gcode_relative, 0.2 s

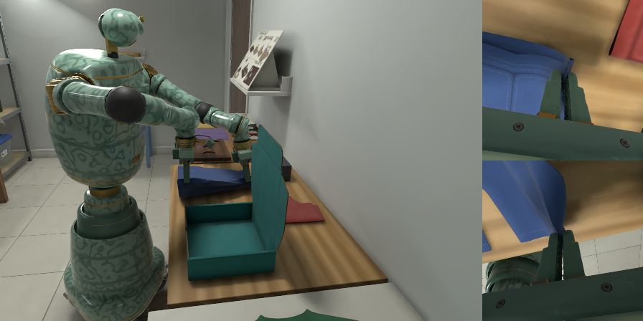R 417 -129 94, 1 -3 -100, 37 -93 4, 4. L 611 12 58, 20 -2 -98, 36 -93 10, 6. Base. Camera 780 -1086 572, -16 91 -37, 98 19 4

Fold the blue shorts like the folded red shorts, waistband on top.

T1 G91 G1 X-7.8 Y19.0 Z13.9 A-0.5 B-0.3 C0.0 S0.0
T2 G91 G1 X-3.4 Y9.3 Z7.4 A-1.3 B-0.4 C-0.6 S6.9
